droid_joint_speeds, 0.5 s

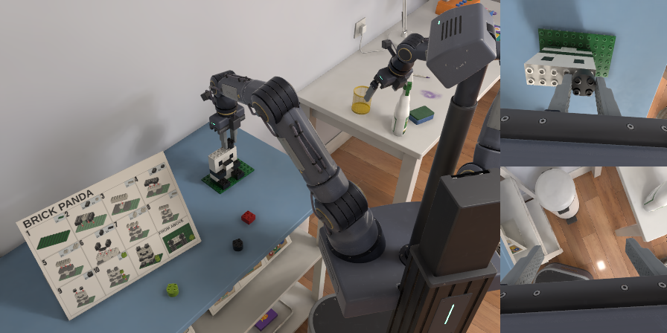R joints -11 22 16 96 -32 53 20, 509 -83 218, 36 13 -92, 33 -95 -1, 110. L joints 22 23 -3 82 -19 68 16, 458 445 142, 0 0 -100, 56 -83 0, 30. Torso joints 414. Base. Camera -792 570 1193, 72 -11 -68, -18 -98 -3

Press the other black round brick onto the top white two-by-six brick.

[0.00, 0.00, 0.00, 0.01, 0.00, 0.00, 0.00, 0.00, -0.01, -0.02, 0.00, -0.02, 0.01, 0.04, 0.00, 0.63, 0.001, 0.000, 0.000, 0.000]
